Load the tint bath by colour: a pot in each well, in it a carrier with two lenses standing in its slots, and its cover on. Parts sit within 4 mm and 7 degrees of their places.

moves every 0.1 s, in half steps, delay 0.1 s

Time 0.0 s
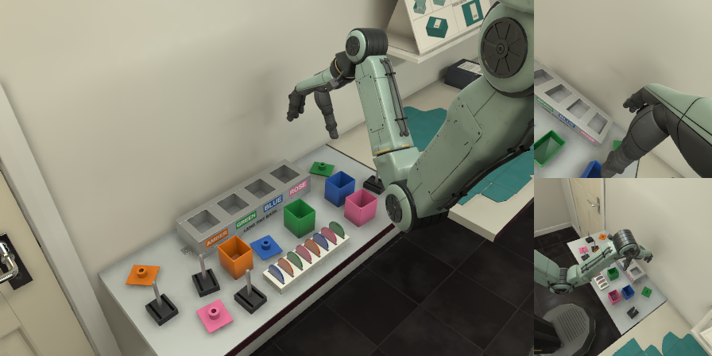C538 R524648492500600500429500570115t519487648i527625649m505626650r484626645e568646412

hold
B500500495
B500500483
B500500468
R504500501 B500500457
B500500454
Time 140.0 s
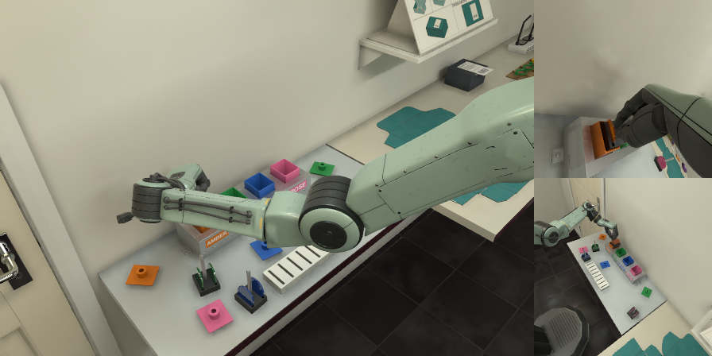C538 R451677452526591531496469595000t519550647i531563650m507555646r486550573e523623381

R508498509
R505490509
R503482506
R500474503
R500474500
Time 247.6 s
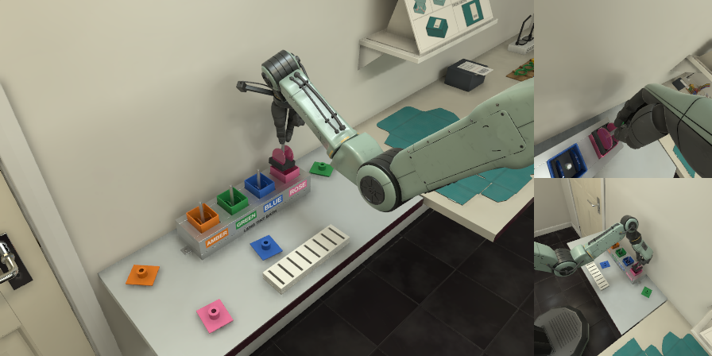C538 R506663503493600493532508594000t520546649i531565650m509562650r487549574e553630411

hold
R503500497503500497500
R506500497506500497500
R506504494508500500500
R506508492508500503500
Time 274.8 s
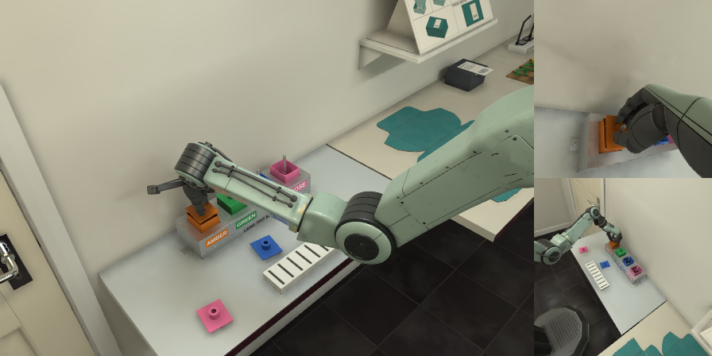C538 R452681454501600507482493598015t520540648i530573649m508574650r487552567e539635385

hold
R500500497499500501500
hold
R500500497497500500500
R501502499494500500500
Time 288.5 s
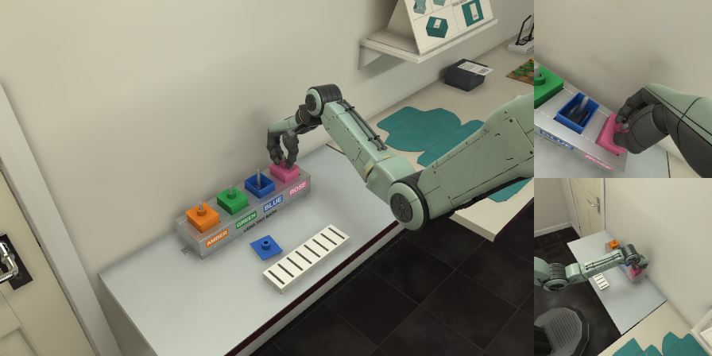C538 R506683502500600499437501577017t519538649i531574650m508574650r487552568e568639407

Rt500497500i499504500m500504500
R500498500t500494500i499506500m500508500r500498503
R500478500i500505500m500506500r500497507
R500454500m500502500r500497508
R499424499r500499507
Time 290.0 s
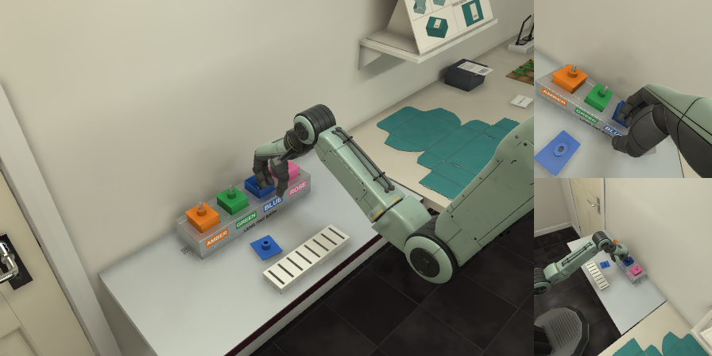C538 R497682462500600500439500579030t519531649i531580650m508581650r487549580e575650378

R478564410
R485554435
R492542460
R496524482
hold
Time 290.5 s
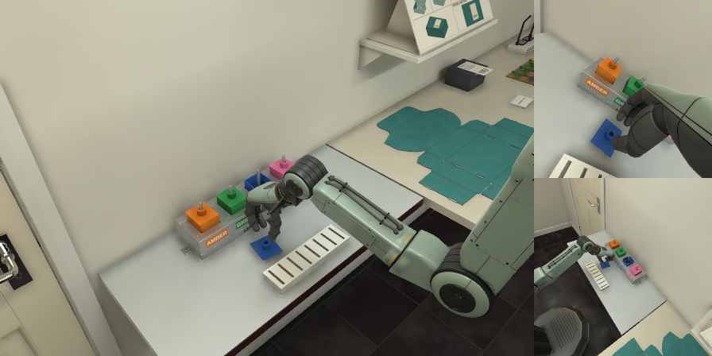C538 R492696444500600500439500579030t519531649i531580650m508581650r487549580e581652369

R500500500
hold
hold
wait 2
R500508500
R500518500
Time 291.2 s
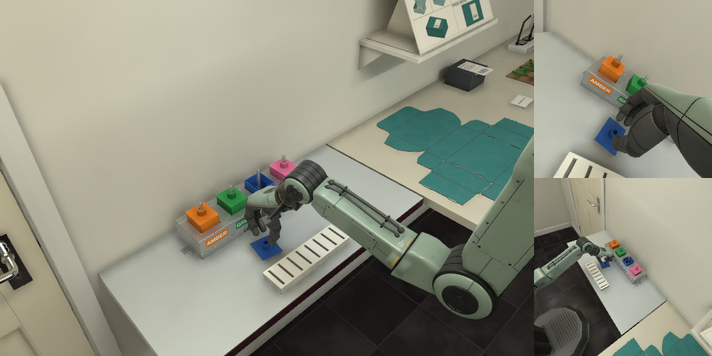C538 R492697443500600500439500579030t519531649i531580650m508581650r487549580e581652369

R501526501
R501528501
R501524501
R500518500
R500510500
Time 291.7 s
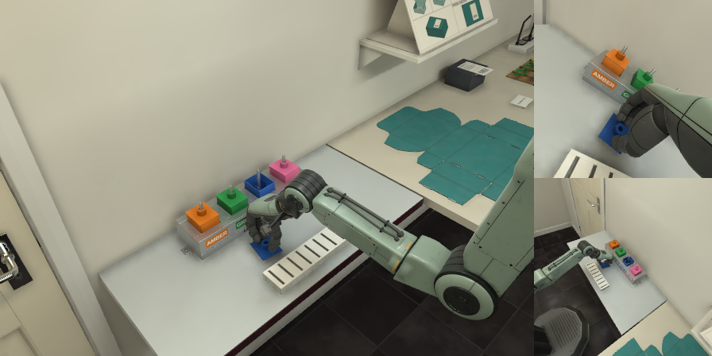C538 R492703444500600500439500579030t519531649i531580650m508581650r487549580e581652369

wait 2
Rt500502500i500499500m500498500
Rt500505500i500496500m500495500
Rm500495500
Rt500504500i500496500m500495500
Rt500504500i500496500m500495500
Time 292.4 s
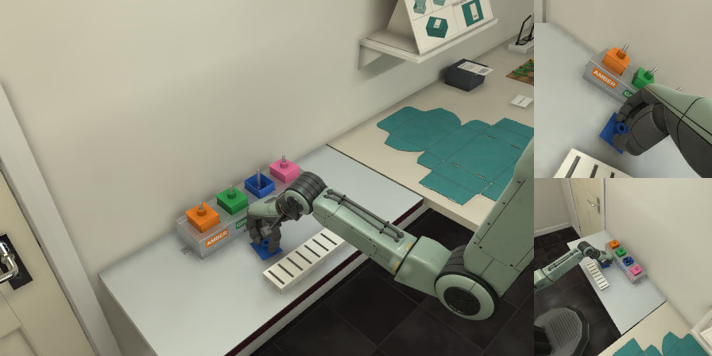C538 R492704444500600500439500579022t519536649i531577650m508576650r487549580e581652369

Rt500504500i500496500
Rt500501499i499500500m500499499
Rt500505498i499500499m500498498r500500498
Rt501508498i499498499m500497498r500500496
Rt500507498
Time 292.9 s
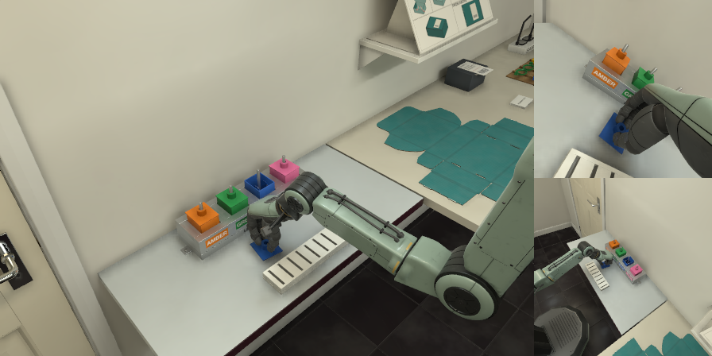C538 R492704444500600500439500579017t520539648i530574649m508574649r487549578e581652369

Rm500496499r500500496
Ri500497499r500500497
Rr500500497
R500496500r500501497
R500478500
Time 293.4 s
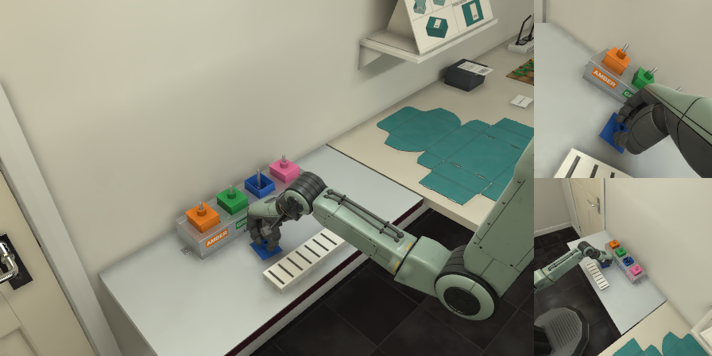C538 R492704444500600500439500579015t520539648i530574649m508573650r487549573e581652369

R500454503r500501497
R498422513
R497400528t500507498m500496498r500501497
R496400554500494500500t500508498i500497499m500495498
R492410579500490500500t501509498i499496499r499502499
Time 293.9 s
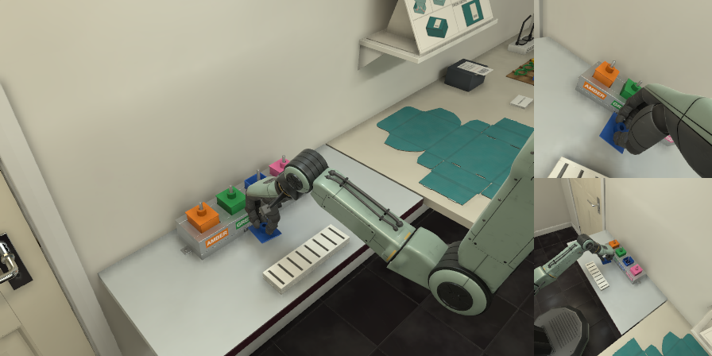C538 R492685448499600500439500579015t520539648i531574649m508573649r487550568e576651375

R491426597499488499500t501510498m499494498
R489442607499486499500
R489460613500486500500i500495499
R490476609503488500500t500510497m500494498
R494496583503492500500
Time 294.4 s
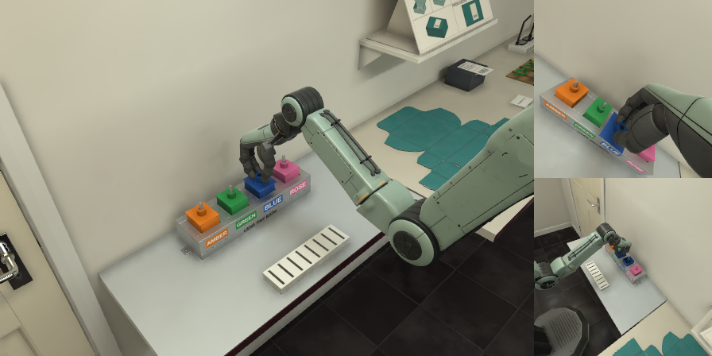C538 R489669476500600499429501571014t520540648i531574649m507572650r486552568e563641398

R495510552501494501500
R497510523
hold
R501500499t501508498
Rt500506498i499496499m500495498
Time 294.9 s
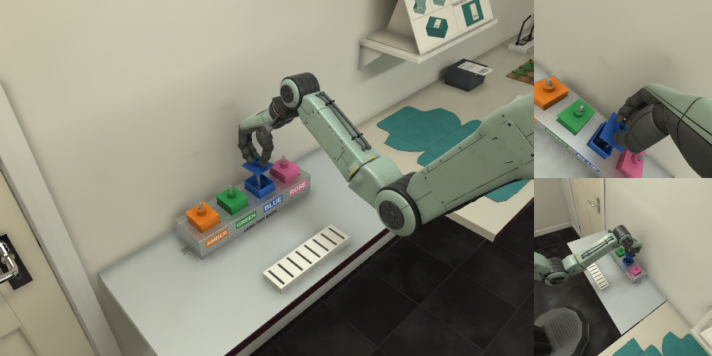C538 R488670486500600500426500568014t519540648i531573650m508572650r486552568e562639403

hold
hold
Rt501508498i499497499
hold
hold
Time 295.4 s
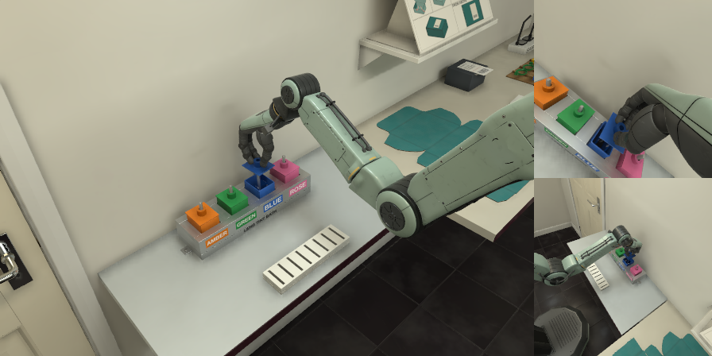C538 R488670486500600500427500568014t519539648i531573649m508572650r486552568e562639403

R499500499503502500500
R499500499503506500500
R499500499504506502500
R499500499506506500500
R499510499
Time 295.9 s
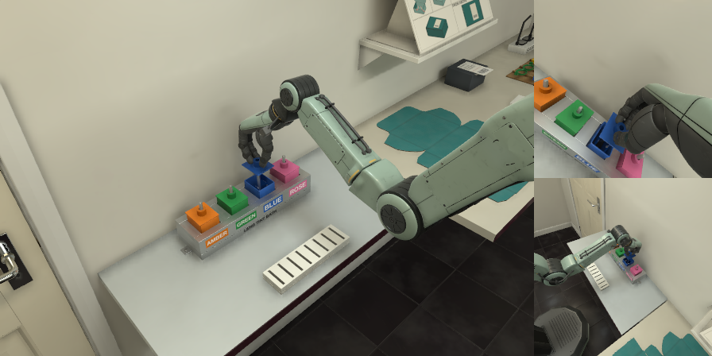C538 R488670486499600503429497571014t519539648i531573650m508572650r486552568e562640400

R500518500
R501528501
R501536501
R500538500500500492500
R500534497500500486500
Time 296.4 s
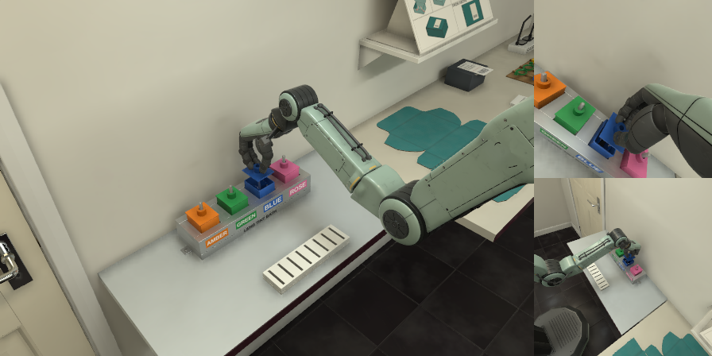C538 R488677486501600504430498571014t519539648i531573650m508572650r486552568e562640399

R499520499502500490500
R500512500
R500504500500500500500
R500502500
R497500500
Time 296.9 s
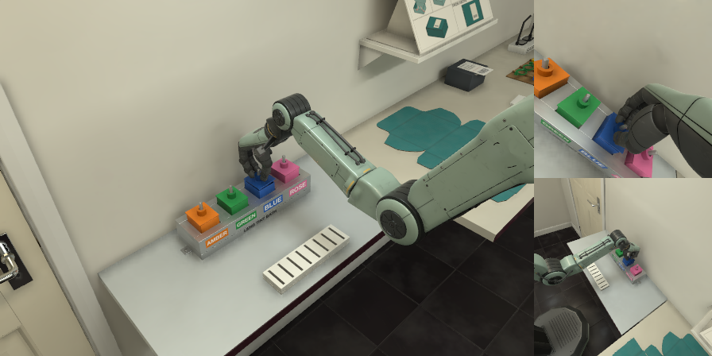C538 R488682486507600504430502571014t519539648i531573650m508572650r486552568e561640399

R497500500500500503500
R497500500
R500502500498500504500
R503504500500500506500
R506504500501500507500
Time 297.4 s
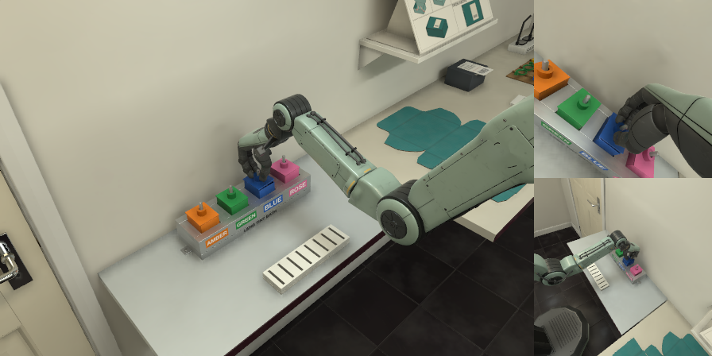C538 R488682486504600503430500571014t519539648i531573649m508572650r486552568e562640399

R503504500501500507500
R503504500500500506500
hold
hold
R500500500
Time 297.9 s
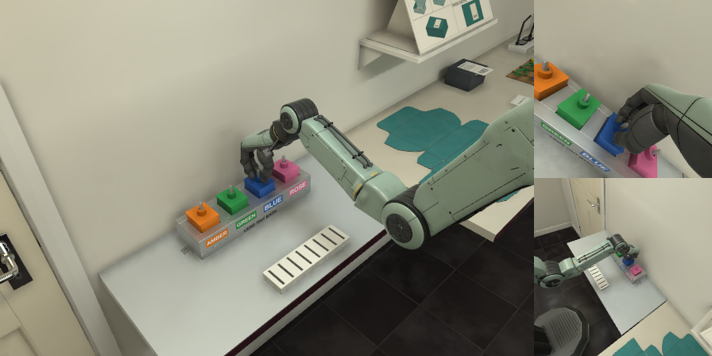C538 R488683486499600504430497571014t519539648i531573649m508572650r486552568e564641398

hold
Rt500505499m500497499
R500502500t500502500i500499500m500499500
Rt500499500i500501500m500501500
R500502500
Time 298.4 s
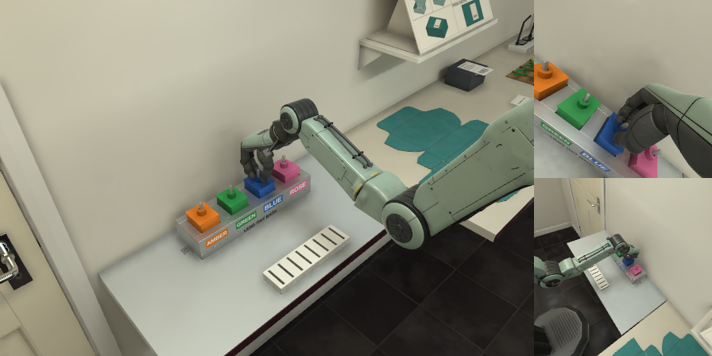C538 R488683486499600504430497571016t519539648i531573650m508572650r486552568e564641398

Ri500501500m500501500
Rt500499500i500501500m500501500
Rt500497500i500503500m500503500
R500498500t500498500i500502500r500499501
R500482500t500495500i500504500m500504500
R500462500t500492500i500507500m500508500r500498505
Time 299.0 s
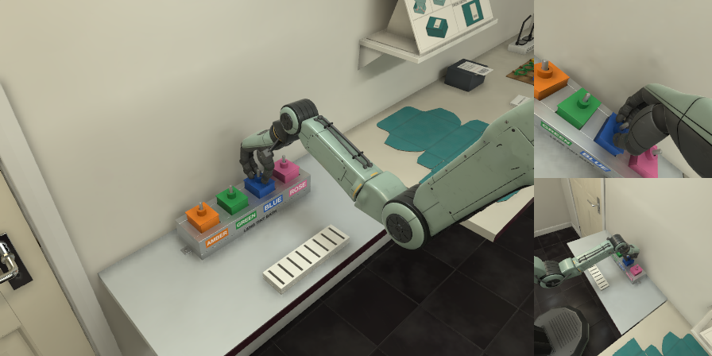C538 R488683486499600504430497571022t519536648i531577650m508576650r486552568e564641398

R503436497t500490500i500510500m500510500r500499506
R509418489t500489500i500511500m500511500r501499507
R526422469t500489500i500511500m500511500r501499506
R545440449t500489500i500511500m500511500r500499505
R555458436m500508500r500499503
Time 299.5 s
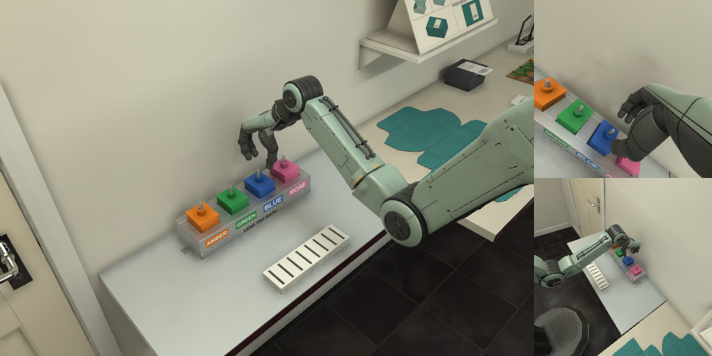C538 R492665482499600504430496571054t519520648i531593650m508592650r487549578e566643396

R558466433
R548476446
R533484463
R517494481
hold
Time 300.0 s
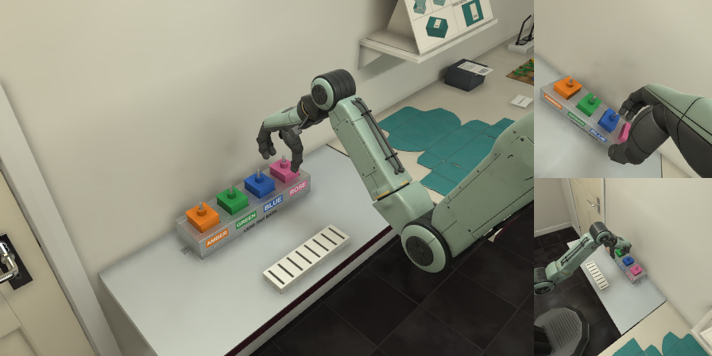C538 R505657468499600505430496571065t519514648i531598650m508598650r487548580e572647388

hold
hold
hold
hold
hold
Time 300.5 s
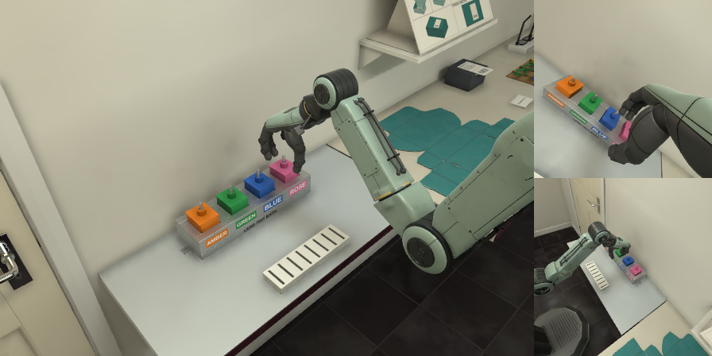C538 R505657467499600504430497571065t519514648i531598650m508598650r487548580e572647388

hold
hold
hold
hold
hold
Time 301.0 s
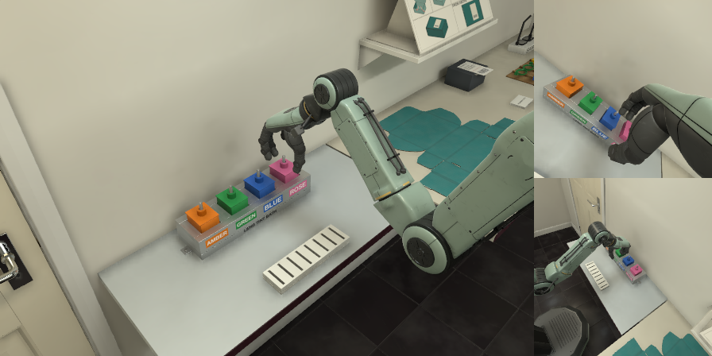C538 R505657468499600504430497571065t519514648i531598650m508598650r487548580e572647388

done
